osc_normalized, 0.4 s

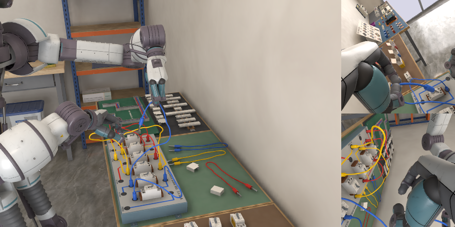R 534 -57 275, 66 42 -63, -43 89 15, 11, tips 24 36 133, 26 80 135, 9 54 93. L 647 -7 377, 1 -3 -100, -47 88 -3, 0, tips 25 -50 132, 28 -64 134, 9 -56 79. Base. Camera 1005 -1167 843, -24 89 -38, 97 24 -4

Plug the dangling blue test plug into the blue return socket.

[0.300, 0.039, 0.381, -0.051, 0.080, -0.002, 0.82, 0.000, 0.000, 0.000, 0.000, 0.000, 0.000, 0.000, 0.000, 0.000, 0.000, 0.000, 0.000, 0.000, 0.000, 0.000, 0.99, 0.000, 0.000, 0.000, 0.000, 0.000, 0.000, 0.000, 0.000, 0.000, 0.000, 0.000, 0.000]
